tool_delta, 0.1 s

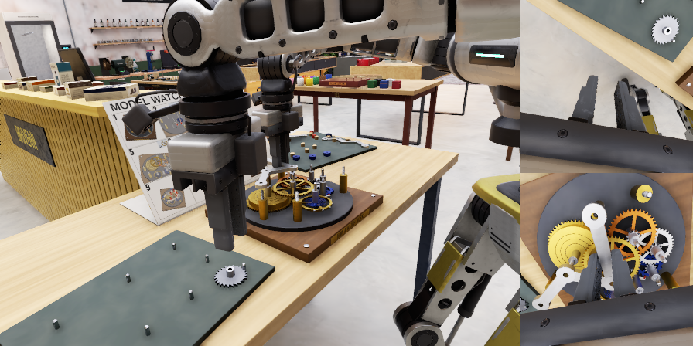R 29 250 724, 0 100 0, 73 0 69, 14. L -47 196 335, 0 100 0, 39 0 92, 22. Base. Camera 363, -3 36 93, 100 7 0

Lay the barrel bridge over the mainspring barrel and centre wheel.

R500501503500500500486 L500500500500500500500 B500500500
